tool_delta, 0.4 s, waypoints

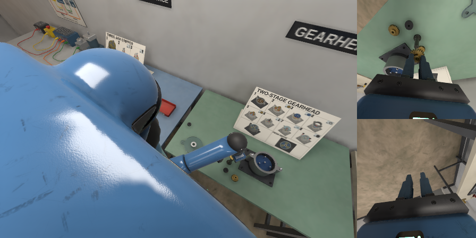R 641 760 -401, 33 93 -13, 68 -14 72, 22. L 293 720 245, 30 95 9, -30 0 96, 17. Base. Head 52 57. Camera 852, 0 84 55, 100 0 0

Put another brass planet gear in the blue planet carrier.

R500501501500500500500 L406454511503504511491 B500500500
